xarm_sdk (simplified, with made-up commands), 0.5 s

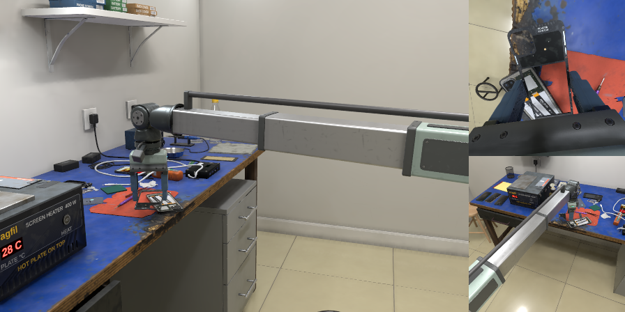R 876 582 50, 0 0 -100, 37 93 0, 69. Camera -282 904 437, 87 -44 -23, -45 -89 0
arm.set_servo_cartesian([875.7, 582.3, 49.9, 179.8, 0.0, 158.3])
arm.set_gripper_position(621)

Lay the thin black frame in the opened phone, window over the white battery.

arm.set_servo_cartesian([920.1, 531.0, 39.2, 180.2, 0.2, 173.2])
arm.set_gripper_position(606)
